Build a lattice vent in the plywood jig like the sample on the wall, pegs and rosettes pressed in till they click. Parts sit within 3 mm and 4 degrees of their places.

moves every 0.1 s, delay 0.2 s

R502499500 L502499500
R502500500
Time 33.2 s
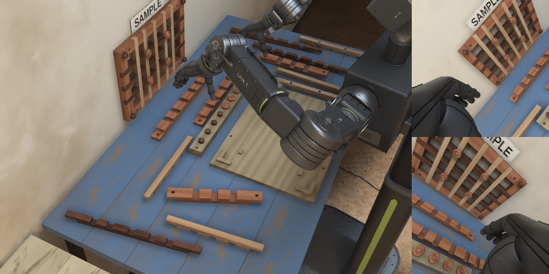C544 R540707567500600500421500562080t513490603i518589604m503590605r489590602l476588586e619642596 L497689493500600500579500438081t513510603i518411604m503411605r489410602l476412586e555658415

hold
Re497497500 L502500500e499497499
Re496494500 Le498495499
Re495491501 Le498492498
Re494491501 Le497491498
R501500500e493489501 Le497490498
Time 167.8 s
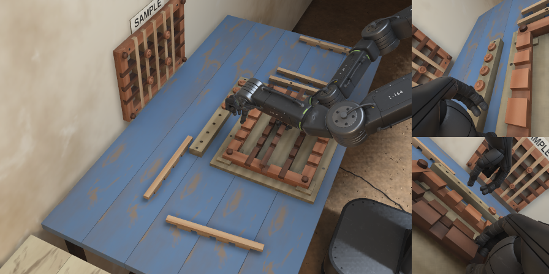C544 R567758532482598508413480546013t512525605i520551605m505551605r491536547l481535543e644699574 L531749532500600500531500405031t513482605i520439606m505439605r491467556l482467550e591690462

R501491496503500498500t502514496i499493499
R500493496
hold
hold
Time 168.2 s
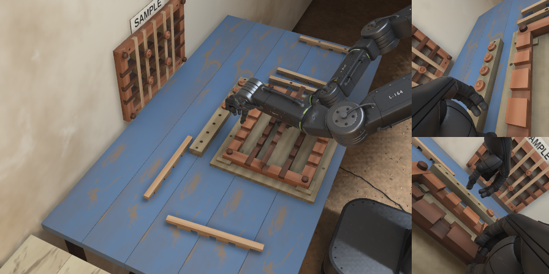C544 R567755531484598511413481545013t513525605i521551606m505551605r491536547l481535543e643698573 L531749532500600500531500405031t513482605i520439606m505439605r491467556l482467550e591690462

hold
R502499501
R502501501498499503500i498493497m500495498
R503504501495499505500
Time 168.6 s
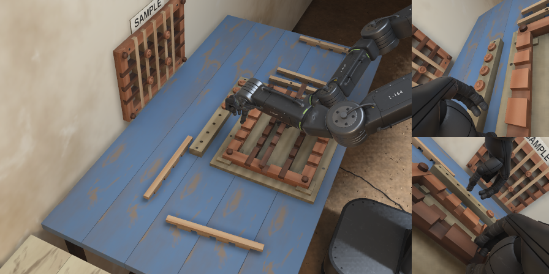C544 R567755531484598511413481545013t513525605i521551606m505551605r491536547l481535543e643698572 L531749532500600500531500405031t513482605i520439606m505439605r491467556l482467550e591690462

R503506501493499507500e511512508
R503506502492499507500e513514508
R503505503493499507500
R503504504
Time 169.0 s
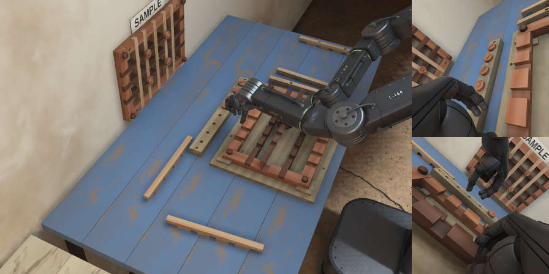C544 R567756531479598506413478545013t513525605i520551606m506551605r491536547l481535543e644699574 L531749532500600500531500405031t513482605i520439606m505439605r491467556l482467550e591690462

R504504504
R503504503500500501500
R502505502501500500500
R502506501
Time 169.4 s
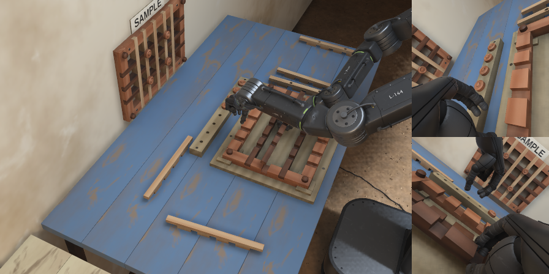C544 R568758531474596501414476546013t513525605i520551606m506551605r491536547l481535543e648703577 L531749532500600500531500405031t513482605i520439606m505439605r491467556l482467550e591690462

R502505501501500499500
R504504499501501499500
R506502498
R508501497501500500500
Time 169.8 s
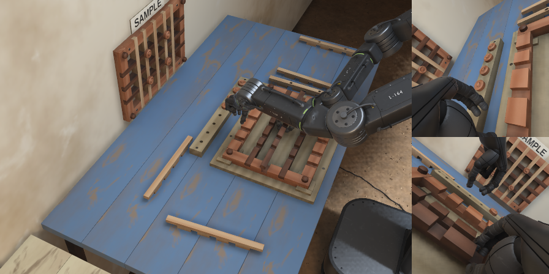C544 R568760531474597502414476545013t513525605i520551606m506551605r491536547l481535543e648703576 L531749532500600500531500405031t513482605i520439606m505439605r491467556l482467550e591690462

R507501497501500499500
R504502499498500494500
R501503500495500488500
R499504501494500485500e490490498
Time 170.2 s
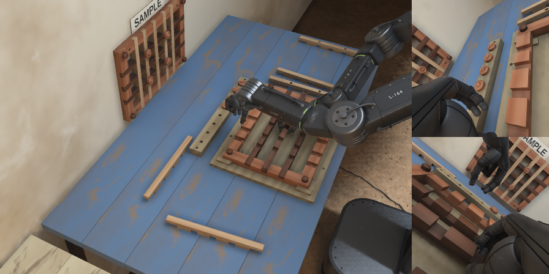C544 R570761530475597503414477545013t513525605i520551606m506552605r491536547l481535543e649704575 L531749532500600500531500405031t513482605i520439606m505439605r491467556l482467550e591690462

R499505501494499485500e489489497
R499504500495499488500e491491497
Re495495497
hold
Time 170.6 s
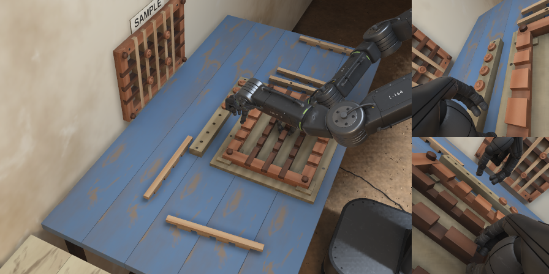C544 R570763530492600497411494546013t513525605i520551606m506552605r491536547l481535543e646702574 L531749532500600500531500405031t513482605i520439606m505439605r491467556l482467550e591690462

hold
hold
R501500501t501508498i500495499m499497499
Rt500501500i500499500m500499500
R502499501t500499500i500501500m500501500
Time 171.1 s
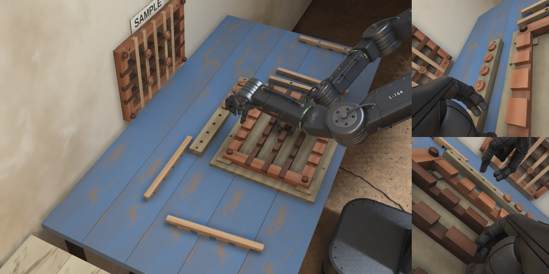C544 R570763530496600495411499546013t513525605i520551606m506552605r491536547l481535543e645701574 L531749532500600500531500405031t513482605i520439606m505439605r491467556l482467550e591690462

R502495501t500499500i499502500m500502500
R502486501t500498500i500502500m500502500
R502475503t500498500i500503500m500503500
R502465514502496499500t500494499i500508499m500507500r500499502l500499502
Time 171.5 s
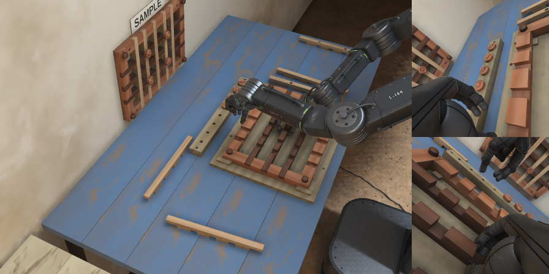C544 R570763530496600495411499546017t513523605i520553606m505553605r491536547l481535543e645700575 L531749532500600500531500405031t513482605i520439606m505439605r491467556l482467550e591690462

R503461528503491498500m500506500r500498503e493480541
R505469550503485498500r500498506l501498505e498474562
R507481567502479498500t500499500r500500504l500499502e509473575 L503499502
R509492578501476498500r500500502e524481576 L510499507500503500500
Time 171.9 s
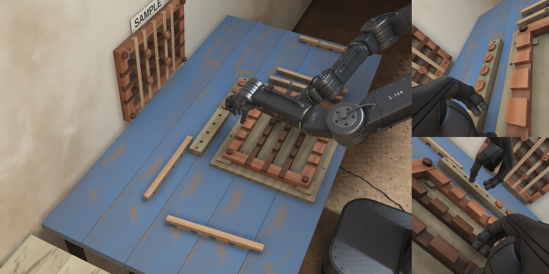C544 R570753534496600496409498542027t513519604i520559605m505559605r491535549l481535544e644698581 L531749532500600500531500405031t513482605i520439606m505439605r491467556l482467550e591690462

R509496582500474499500r500500502l500500501 L520499515500506500500
R511498583500473499500i500499500 L534499525500510500500
R513498583500473500500 L547499535500514500500
R518499582500473500500r500500502l501500501e536470553 L556499543500517500500
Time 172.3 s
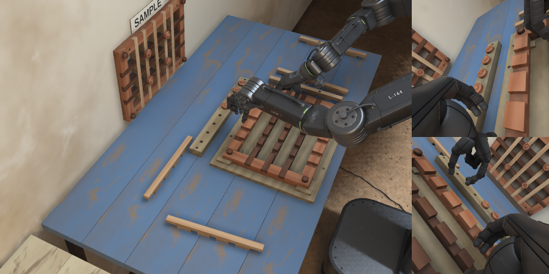C544 R572749561499600498401499514030t513518604i520561605m505560605r491534553l481533547e653689612 L534749535500600500527500404031t513482605i520439606m505439605r491467556l482467550e592691462

R523499580500474500500l501500501e535467547 L561499547500519500500
R530499578500474500500l500500501e535465542 L563499549500520500500
R536499576500475500500l500500501 L564499549500520500500
R541499573500475501500 L564499549500520499500
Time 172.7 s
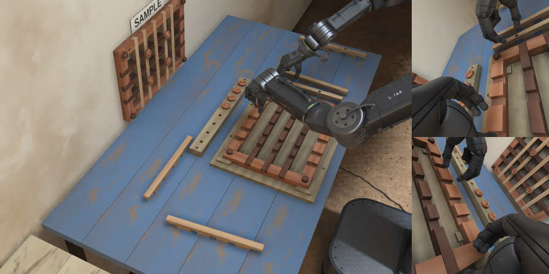C544 R577749584500600498401500486030t513518604i520560605m505560605r491534555l482533548e663682625 L550749547500600500511500401031t513482605i520439606m505439605r491467556l482467550e593693464

R546499570500476501500 L564499548500520499500
R551499566500476500500l501500501 L563499548500520499500
R555499562500476500500 L563500548501520500500e507505541
R558499558500476500500 L562501547501519500500e508503544
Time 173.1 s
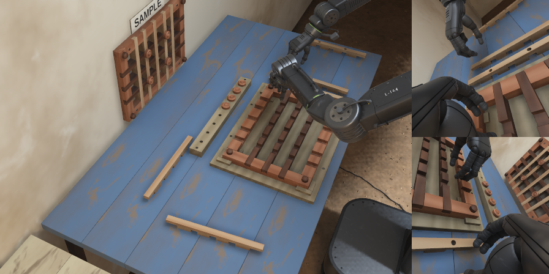C544 R592749612500600499411500455030t513518604i520560605m505560605r491534555l482533549e680673638 L574749566500600499485499401031t513482605i520439606m505439605r491467556l482467550e595697476

R561500556500477500500 L559504545501518500500
R562500555500478500500 L550512537500515500500
R563500553500478500500 L539519528500512499500
R563502552500478500500 L524523516
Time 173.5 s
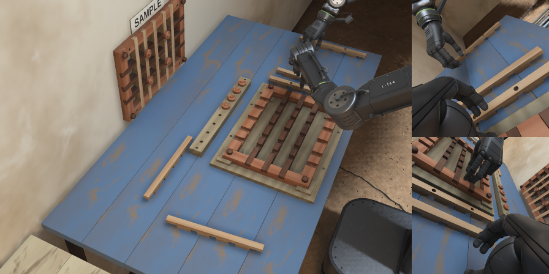C544 R612749632500600500426500432030t513518604i520560605m505560605r491534556l482533550e695673641 L594750582500600500463499407031t513482605i520439606m505439605r491467556l482467550e598698490

R560504550500479499500e512498501 L511521507
R552512542500482499500e501502500 L503514501501501500500
R541519533500486499500e492507498
R525524519500491499500e487512495
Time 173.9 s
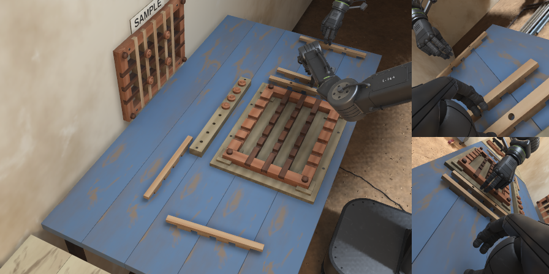C544 R630749648499600500443499418030t513518604i520560605m505560605r491534556l482533550e702673641 L602756588501600499456499410031t513482605i520439606m505439605r491467556l482467550e602700496

R513523509
R505515502
R502507499
L501499498
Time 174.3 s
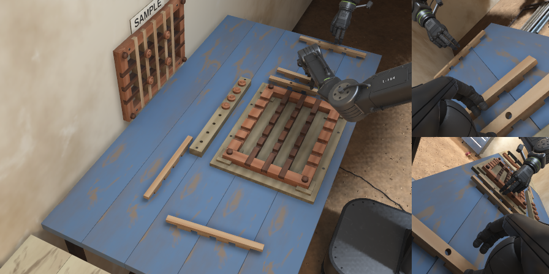C544 R640756657499600499454499411030t513518604i520560605m505560605r491534556l482533550e699676640 L602758588500600500455500410031t513482605i520439606m505439605r491467556l482467550e603701496

hold
hold
hold
hold
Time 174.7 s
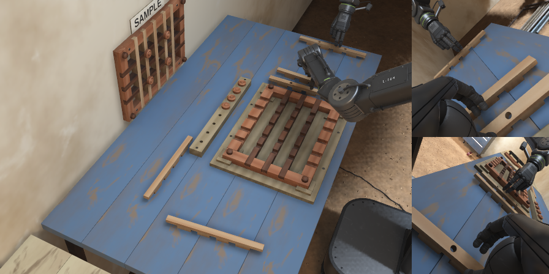C544 R641758657500600499454499411030t513518604i520560605m505560605r491534556l482533550e698677640 L602758588500600500455500410031t513482605i520439606m505439605r491467556l482467550e603701496

hold
R499499497 L499499497
hold
R499498497
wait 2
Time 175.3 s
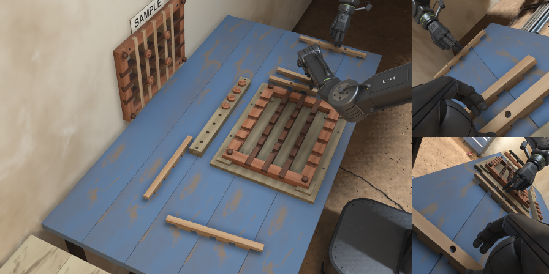C544 R640758657500600499454499411030t513518604i520560605m505560605r491534556l482533550e698677640 L602758587500600500456500410031t513482605i520439606m505439605r491467556l482467550e602701496

R501499498
hold
R501500498 L501500499
R502504498 L501505499
R503509497501499500500 L501510498500500501500
R503513497 L501514498
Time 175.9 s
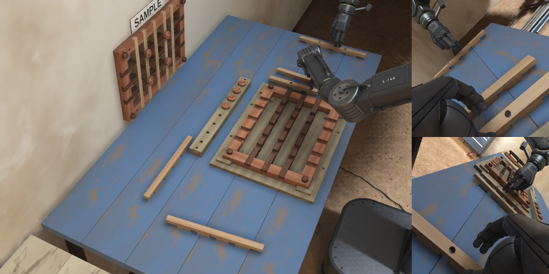C544 R640758656500600499454499411030t513518604i520560605m505560605r491534556l482533550e698677640 L602758587500600500456500410031t513482605i520439606m505439605r491467556l482467550e603701496

R502514498 L500514499
R501512499 L500513499
R500509498 L501509499
R500505499 L501505499
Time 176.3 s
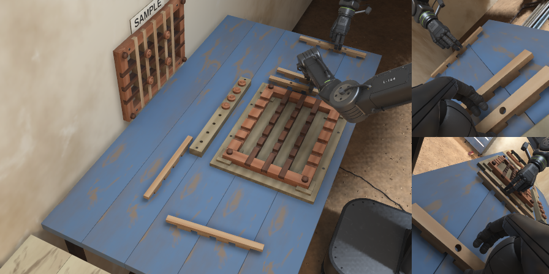C544 R641762656500600500455500411030t513518604i520560605m505560605r491534556l482533550e697679639 L602762587500600500456499410031t513482605i520439606m505439605r491467556l482467550e604702497

hold
hold
R501499498
hold
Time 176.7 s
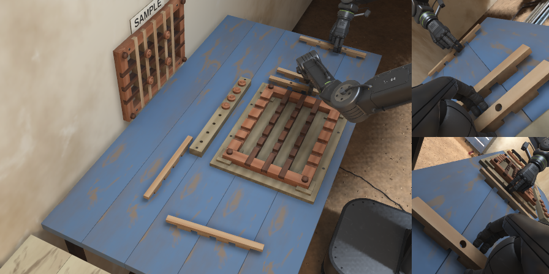C544 R641765656500600500455500411030t513518604i520560605m505560605r491534556l482533550e695681638 L602765587500600500455500410031t513482605i520439606m505439605r491467556l482467550e605703497

Lt500499500i500503499
Rt500505500i500496500m500495500 Lt500495500i500507499m500504500
Li500506500
Ri500496500m500495500 Lt500495500i500504500m500504500
Rt500504500i500496500m500495500 Lt500496500i500505500m500505500
Rt500504500i500496500m500495500 Lt500496500i500505500
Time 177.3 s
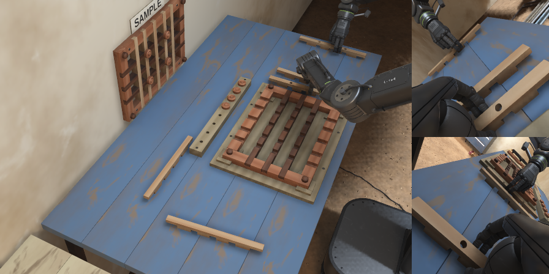C544 R641765656500600500455500411023t513521604i520558605m505557605r491534556l482533550e695681638 L602765587500600500455500410023t513479605i520445605m505442605r491467556l482467550e605703497

Ri500496500m500495500 Lt500496500i500505500m500505500
Rt500499500i500496500m500499500 Lt500501500i499500500m500505500
Ri500495500 Lm500505500
Rt500504499i500499500m500497499 Lt500494499i499504499m500501500
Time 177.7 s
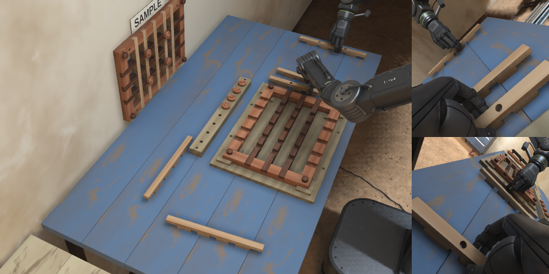C544 R641765656500600500455500411016t513524605i520553605m505552606r491534556l482533550e695681638 L602765587500600500456500410016t513476605i521448606m505447605r491467556l482467550e605703497

Rt501512497i499498499m500494498r500500498l500500499 Lt501486496i499508498m500502498r500499498l500500499
Rt502518495i499495498m499492497l500500498 Lt502480494i499510497m500505497r500500497l501500498
Rt502518494i499493497m499492496r500500497 Lm500506497
R500496498m499491496l501500498 L501497499i498510497m499507497r500500498l501500498
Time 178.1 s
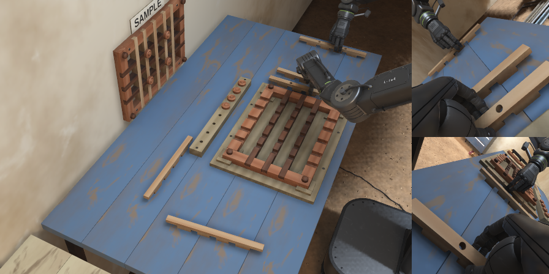C544 R641765656500600500455500411015t513524604i520552605m506551605r491534555l482533550e695681638 L602765587500600500456500410015t513476605i520449606m505448605r491466555l482467550e605703497

R501491498t501516495r500500498l501500498 L501492498r500500498l501500498
R501482499r500500498 L501483498r500500498
R501474499r500500498l500500498 L500474498i499510496r500500498l500500498
R500462495 L502463496501500500500
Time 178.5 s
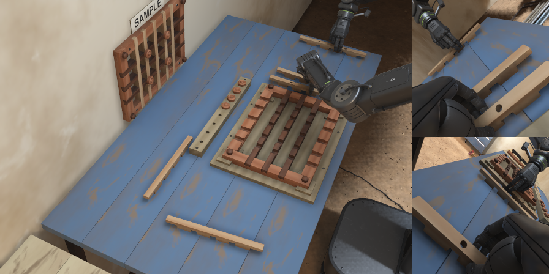C544 R641764656500600500455500411013t513526604i520552605m505551605r491534553l483533547e696680638 L602764587500600500456499410013t512474605i520449606m505448605r491466552l483467547e605703497

R500451489499500501500r500500498l500500498 L504451490502500499500r500500498l500500498
R498452472496500503500e528472508 L511452473504500499500
R497462451493500505500 L520463452507500498500r500499498l500499498
R495477433491500507500r500501498l500501499 L528479434510500497500e496506422
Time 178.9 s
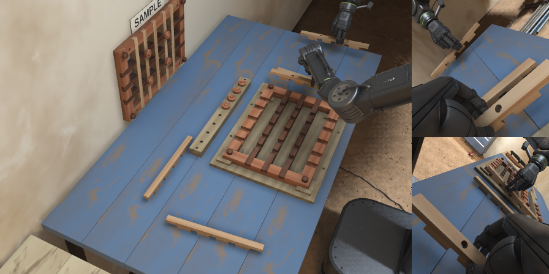C544 R640751655499600500455500411013t513526604i520551605m505551605r492534550l482533545e705671642 L603751586500600501456501410013t512474605i520449605m505448605r492467550l482467545e600700490

R494488423490500508500 L531490425512500497500
R495495426490500508500 L531496427511501496500
R496499434491500507500 L528499436509501497500r500499499l500499499
R497500448492500506500r500501499l500501499 L523500450507501497500
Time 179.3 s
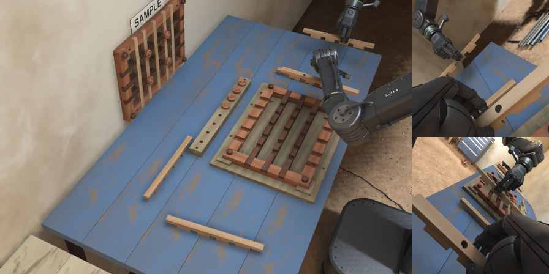C544 R638744633492599491456489411013t513526604i520551605m505551605r492535548l482534544e713668642 L611743565501599513456512411013t512474605i520449605m505448605r492466548l482466543e600702462

R497500462494500504500 L516501463505501498500
R498500476496500503500 L510501476503500498500
R499500487 L505500488502500499500
L503500495
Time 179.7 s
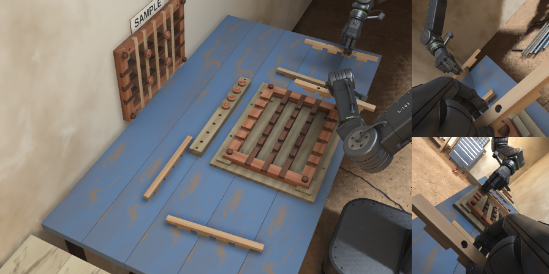C544 R637743617486598484456480412013t513526604i520551605m505551605r492535547l482535543e714669642 L618743550504598521456520413013t512474605i520449605m505448605r492465548l482465543e603700448

hold
hold
hold
B501501500
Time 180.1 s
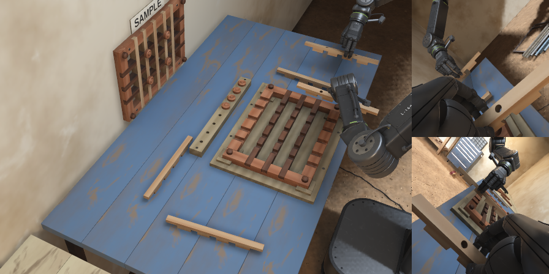C544 R637744614485597482457477413013t513526604i520551605m505551605r492536547l482535543e715669642 L619744548505597522456522413013t512474605i520449605m505448605r492465548l482465542e604700445

B504507500
B510517500
B517529500
B523540500
B528548500
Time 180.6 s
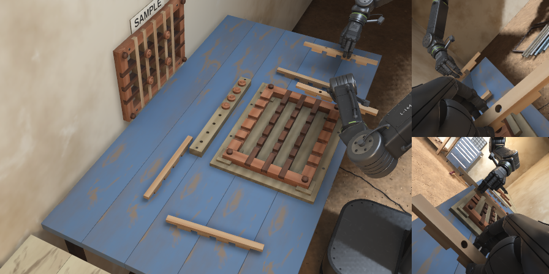C544 R635744613485597482457477413013t513526604i520551605m505551605r492536547l482535543e711669640 L617743546504598522456521413013t512474605i520449605m505448605r492465548l482465542e601700443

Lt504482494i498510496r500499499 B531553500
B532556500
B532556500
B530552500
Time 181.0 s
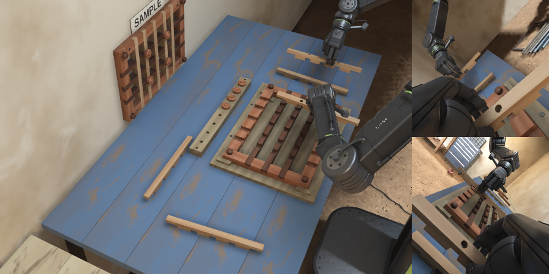C544 R615744600485597482457477413013t513526604i520551605m505551605r492536547l482535543e693670628 L597744534505597522456522413013t512474605i520449605m505448605r492465547l482465542e583699431

B527545501
B522537501
B516527500
B508515500
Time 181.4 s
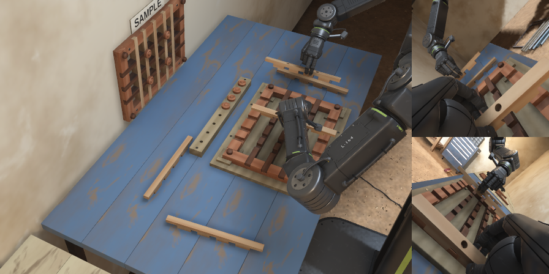C544 R594744586485597482457478413013t513526604i520551605m505551605r492536547l482535543e672669614 L576744520505597522456522413013t513475605i520449605m505449605r492464547l482465542e562700417

hold
hold
hold
hold
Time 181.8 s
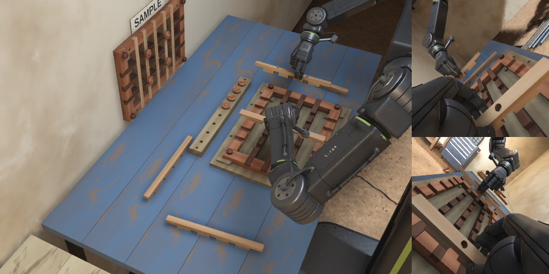C544 R586744581485597482457478413013t513526604i520551605m505551605r492536547l482535543e665669609 L569744515505597522456522413013t513475605i520449605m505449605r492464547l482465542e555700412

hold
Lt502482494m500506497
hold
hold
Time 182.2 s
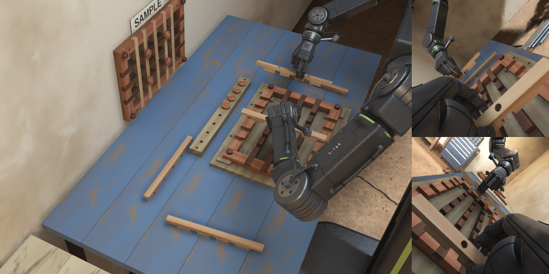C544 R587744582485597482457477413013t513526604i520551605m505551605r492536547l482535543e665669609 L570744515505597522456522413013t513475605i520449605m505449605r492464547l482465542e555700413

hold
hold
hold
L501506498500499500500
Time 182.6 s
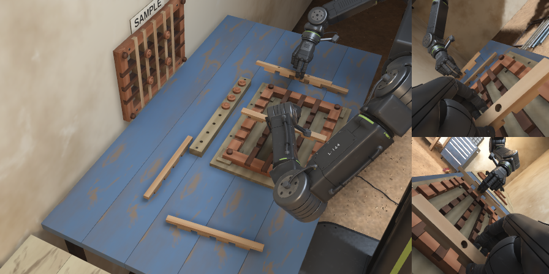C544 R587744582485597482457477413013t513526604i520551605m505551605r492536547l482535543e665669609 L570744515505597522456522413013t513475605i520449605m505449605r492464547l482465542e555700413

L502512498
Rt500516495m500491496 L502519498
L502522498500499500500
L501520498
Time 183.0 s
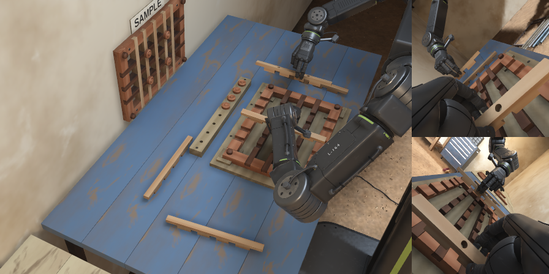C544 R587744582485597482457477413013t513526604i520551605m505551605r492536547l482535543e665669609 L570746515505597522457522412013t513475605i520449605m505449605r492464547l482465542e556701413

L501516498500499500500
hold
L500504499
hold
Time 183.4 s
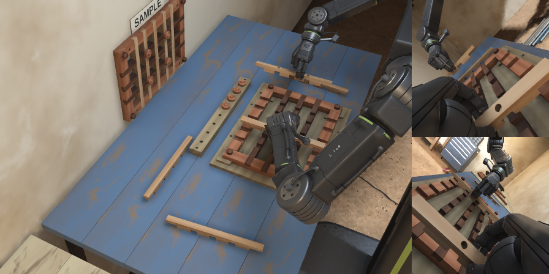C544 R587744582485597482457477413013t512525604i520551605m506551605r492536547l482535543e665669609 L570752515505597522458522412013t513475605i520449605m505449605r492464547l482465542e558702413

hold
hold
hold
L501501499
L501504499
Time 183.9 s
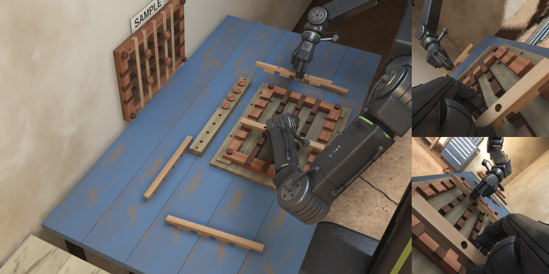C544 R587744582485597482457477413013t512525604i520551605m506551605r492536547l482535543e665669609 L570753515505597522458522412013t513475605i520449605m505449605r492464547l482465542e558702413

L501506499
L501507499
L501507499
L501507498499500500500
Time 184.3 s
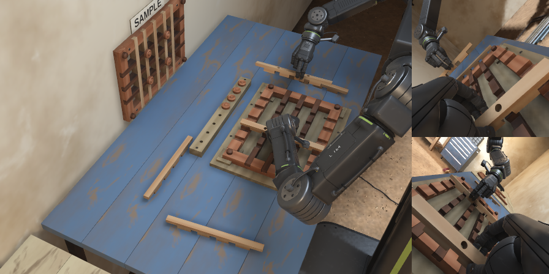C544 R587744582485597482457477413013t512525604i520551605m506551605r492536547l482535543e665669609 L570755515505597522458522412013t513475605i520449605m505449605r492464547l482465542e558703413

L500506498
L500506498
L499505497
L499504495
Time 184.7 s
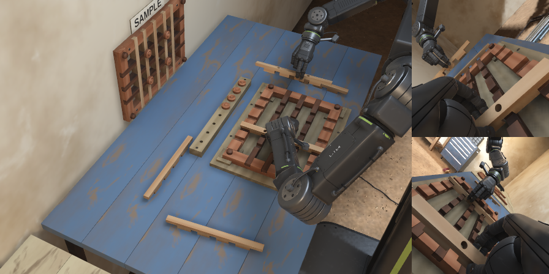C544 R587744582485597482457477413013t512525604i520551605m506551605r492536547l482535543e665669609 L570757515505598521458521412013t513475605i520449605m505449605r492464547l482465542e559703414

L498502493
L498501492
L499502495497500501500
L501503499491500504500
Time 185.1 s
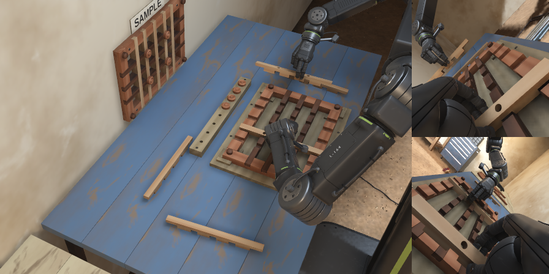C544 R587744582485597482457477413013t512525604i520551605m506551605r492536547l482535543e665669609 L569759513505598521458521412013t513475605i520449605m505449605r492464547l482465542e559703413

L502504502486500506500
L502505502485500507500
Rt502516495 L501505502487500507500
L501503501492500505500
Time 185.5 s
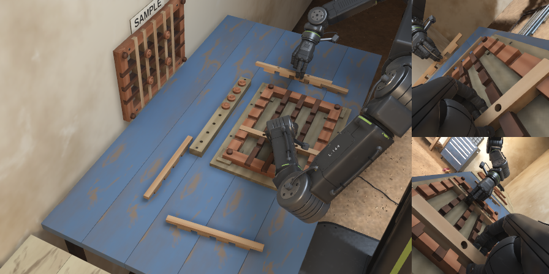C544 R587744582485597482457477413013t512525604i520551605m506551605r492536547l482535543e665669609 L569760513500600508457507410013t513474605i520449605m505448605r492464547l482465542e558704417

L501501500496500503500
hold
hold
Lt501483494i498512496
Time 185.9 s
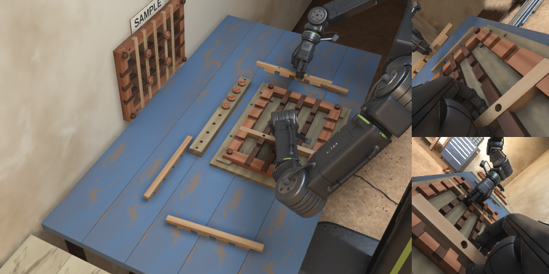C544 R587744582485597482457477413013t513525604i520551605m506551605r492536547l482535543e665669609 L569761513495600501457499410013t513474605i520449605m505448605r492464547l482465542e558705419

hold
Lt501490497i499506498m500503499
L501501499t500499500i500501500m500501500
R500499495501500500500 L500500499t500501500i500499500m500499500
R499499486504500499500 L500498499t500501500i500498500m500498500
R498499473508500496500 L500492499t500501500i500497500m500497500
R497499457512499494500 L501482499t500502500i500497500m500497500
R496498443516499492500 L498472495500500499500t500507500i500493500m500493500r500500501l500500501
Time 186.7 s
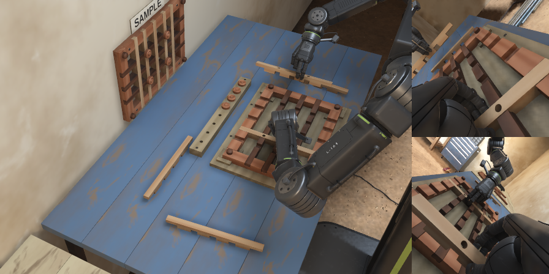C544 R587744580486598484457480412013t513525604i520551605m506551605r492536547l482535543e665669610 L569761513495600501457499410017t513477605i520447606m505447605r492464547l482465542e557705420

R494498433519499492500 L491466485499498498500t500505500r500502505l500502504
R493499430520500492500 L480469472499497497500r500501504l500501503
R493502431520500492500 L470479458500495497500r500501503l501501505
R494508440518501493500 L465490450500494497500r500502503
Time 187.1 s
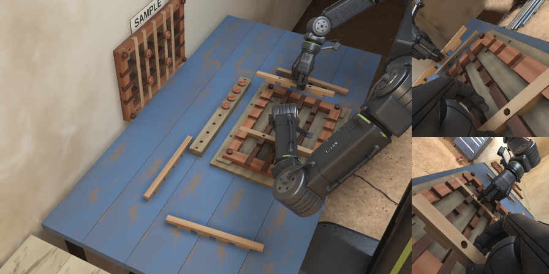C544 R586744562496600503457501410013t513525604i520551605m506551605r492536547l482535543e655671610 L568752511496600501458499409029t512482605i520441605m505440605r492465550l482466545e555700415

R495517456514501496500 L467497451500494498500r500502503l501501503
R497523472508501498500e468520486 L472499459499495498500l500501502
R499523487 L480500471499496499500l500500501
R501517496501500500500 L487500481r500499501l500500501
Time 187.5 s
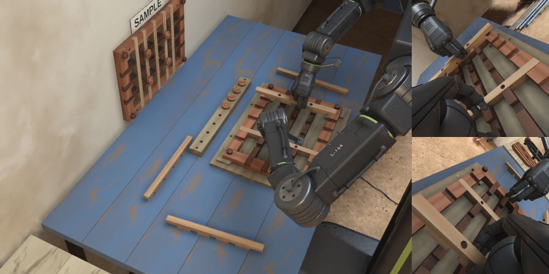C544 R584747545503598521458520412013t513525604i520551605m506551605r492536547l482535543e641678606 L558748497499600501463500407030t512482605i520440605m505439605r492467553l482467548e555692404

R502509500
hold
Lr500500501
hold
